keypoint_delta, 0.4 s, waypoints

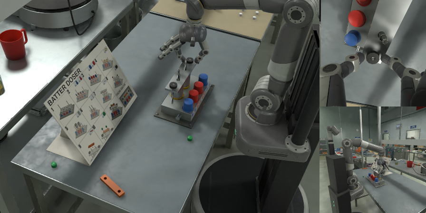R 162 1035 1392, 0 100 0, -99 0 13, 36, tips 0 -31 176, 30 124 157, 0 28 178, -30 124 157. Base. Camera 2017, 2 69 72, 100 -3 0

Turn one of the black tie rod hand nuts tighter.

R500499501488501522511501475t500505500i500500500m500496500r500500500 B500500500
